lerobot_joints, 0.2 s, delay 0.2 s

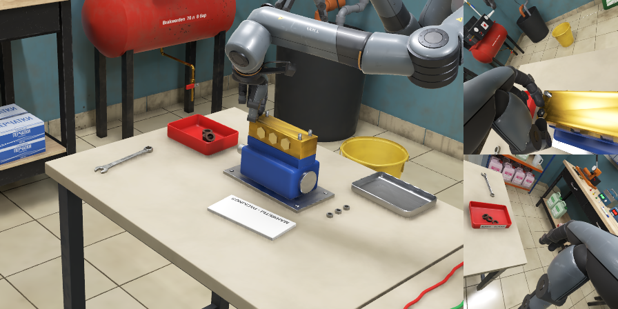R joints 9 10 -18 135 -2 -106 22, 480 -174 263, 0 0 -100, 100 0 0, 96, tips 17 -13 122, 29 106 123, 6 107 125, -18 107 121. L joints 46 48 -42 80 99 -77 -68, 591 184 143, -1 -1 -100, 9 100 -1, 8, tips 16 -28 107, 25 -62 109, 6 -44 70, -13 -40 62. Torso joints 739. Base. Camera 634 1745 787, 0 -90 -43, -100 -3 5
{"right_j1.pos": 9.3, "right_j2.pos": 9.6, "right_j3.pos": -17.6, "right_j4.pos": 135.0, "right_j5.pos": -1.5, "right_j6.pos": -105.9, "right_j7.pos": 21.9, "right_grip.pos": 100, "right_thumb_x.pos": 16.9, "right_thumb_y.pos": -12.7, "right_thumb_z.pos": 121.9, "right_index_x.pos": 29.1, "right_index_y.pos": 106.0, "right_index_z.pos": 123.5, "right_middle_x.pos": 5.6, "right_middle_y.pos": 107.0, "right_middle_z.pos": 124.6, "right_ring_x.pos": -18.0, "right_ring_y.pos": 106.8, "right_ring_z.pos": 121.1, "left_j1.pos": 45.7, "left_j2.pos": 48.0, "left_j3.pos": -41.5, "left_j4.pos": 80.1, "left_j5.pos": 98.6, "left_j6.pos": -77.4, "left_j7.pos": -67.9, "left_grip.pos": 9, "left_thumb_x.pos": 16.5, "left_thumb_y.pos": -28.1, "left_thumb_z.pos": 106.9, "left_index_x.pos": 25.3, "left_index_y.pos": -62.2, "left_index_z.pos": 109.2, "left_middle_x.pos": 5.6, "left_middle_y.pos": -43.9, "left_middle_z.pos": 69.9, "left_ring_x.pos": -13.2, "left_ring_y.pos": -40.2, "left_ring_z.pos": 61.9, "t1.pos": 739.5, "forward.pos": 0.0, "left.pos": 0.0, "turn_left.pos": 0.0}

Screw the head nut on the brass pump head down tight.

{"right_j1.pos": 9.2, "right_j2.pos": 9.6, "right_j3.pos": -17.7, "right_j4.pos": 135.2, "right_j5.pos": -1.6, "right_j6.pos": -106.0, "right_j7.pos": 21.9, "right_grip.pos": 100, "right_thumb_x.pos": 16.8, "right_thumb_y.pos": -12.7, "right_thumb_z.pos": 121.9, "right_index_x.pos": 29.1, "right_index_y.pos": 105.9, "right_index_z.pos": 123.5, "right_middle_x.pos": 5.6, "right_middle_y.pos": 107.0, "right_middle_z.pos": 124.6, "right_ring_x.pos": -18.0, "right_ring_y.pos": 106.8, "right_ring_z.pos": 121.1, "left_j1.pos": 38.0, "left_j2.pos": 54.5, "left_j3.pos": -40.9, "left_j4.pos": 94.3, "left_j5.pos": 87.6, "left_j6.pos": -61.5, "left_j7.pos": -38.8, "left_grip.pos": 9, "left_thumb_x.pos": 17.5, "left_thumb_y.pos": -28.5, "left_thumb_z.pos": 107.9, "left_index_x.pos": 25.1, "left_index_y.pos": -64.3, "left_index_z.pos": 109.2, "left_middle_x.pos": 5.6, "left_middle_y.pos": -43.9, "left_middle_z.pos": 73.8, "left_ring_x.pos": -13.2, "left_ring_y.pos": -40.2, "left_ring_z.pos": 65.8, "t1.pos": 739.5, "forward.pos": 0.0, "left.pos": 0.1, "turn_left.pos": 0.0}
